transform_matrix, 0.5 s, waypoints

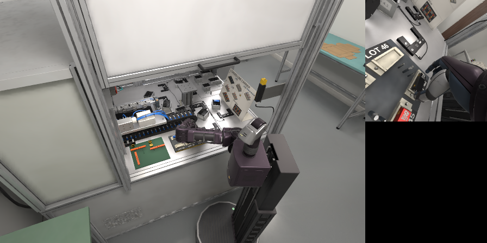R 255 -454 52, -6 12 -99, -92 -39 1, 37, tips 13 5 104, 13 73 105, 5 36 61, -9 34 54, -19 34 48. Base. Camera 353 627 1252, 2 -72 -69, -100 -3 0
matrix: 0.381 -0.922 -0.063 0.255 -0.915 -0.386 0.115 -0.454 -0.131 0.014 -0.991 0.052; gripper: 0.037; thumb: 0.013 0.005 0.104; index: 0.013 0.073 0.105; middle: 0.005 0.036 0.061; ring: -0.009 0.034 0.054; little: -0.019 0.034 0.048
base: 0.000 0.000 0.000

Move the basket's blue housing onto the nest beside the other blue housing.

matrix: 0.743 -0.669 0.021 0.283 -0.669 -0.742 0.035 -0.495 -0.008 -0.040 -0.999 0.164; gripper: 0.036; middle: 0.005 0.037 0.062; ring: -0.009 0.034 0.056; little: -0.018 0.032 0.050
